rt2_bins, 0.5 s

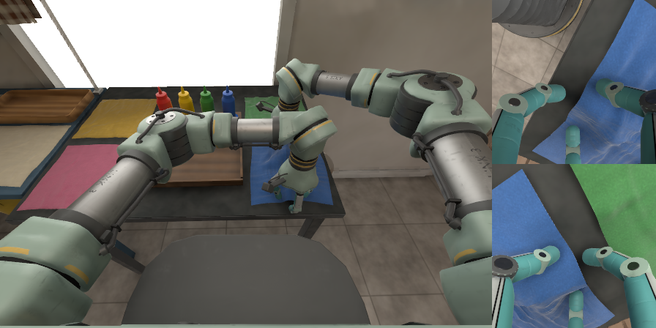R 618 -123 16, 9 0 -100, 51 -86 5, 46, tips 0 -27 147, 17 9 147, -40 26 146. L 382 -126 16, -9 0 -100, 49 87 -4, 52, tips 0 35 147, 17 -10 147, -40 -25 146. Base. Head 0 50. Camera 102 0 510, 64 0 -77, 0 -100 0

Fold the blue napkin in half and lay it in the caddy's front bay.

0 125 128 127 128 128 128 192 128 133 128 122 125 128 128 128 128 130 128 128 128 128 128 170 128 128 128 123 131 128 128 128 128 128 128 128 128 128
